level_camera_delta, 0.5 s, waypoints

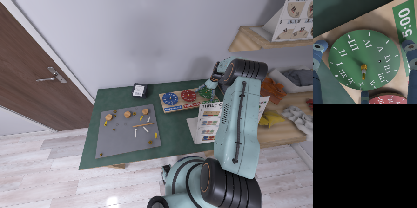R 428 688 588, 0 100 0, -65 0 -76, 142, tips 0 -82 146, 71 41 147, -71 41 147. Base. Head -7 56. Camera 733, 0 83 56, 100 0 0

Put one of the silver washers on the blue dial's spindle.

R480452495499499500466t500517500i480489500m520489500
